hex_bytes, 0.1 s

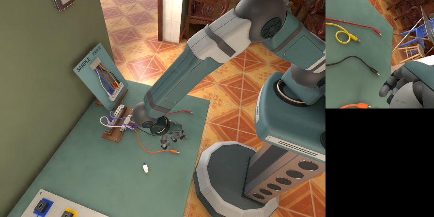R 44 650 341, 7 95 -31, 75 15 64, 12, tips 17 28 107, 17 66 108, 6 43 74. Base. Camera 704, 1 78 62, 100 -1 0

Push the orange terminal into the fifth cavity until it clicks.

7E281D844796807850E15800800800800800800800800800800800800
